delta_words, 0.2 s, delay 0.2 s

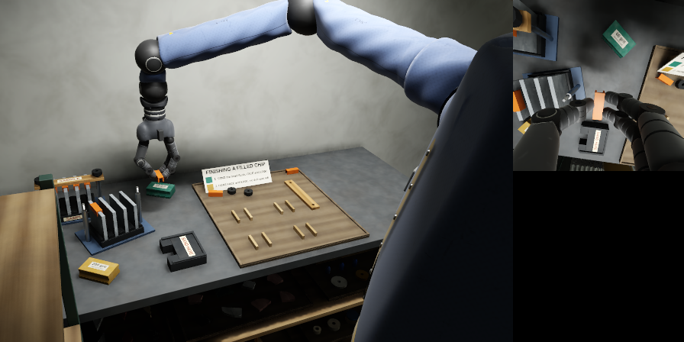R -268 634 1180, 0 100 0, 86 0 51, 13, tips 0 -18 177, 15 18 178, -15 17 178. Camera 1654, 3 46 89, 100 -5 0

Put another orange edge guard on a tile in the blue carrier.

R left 75 down 4 near 58 ccw 9 close 13t500504498i500496499m500496498
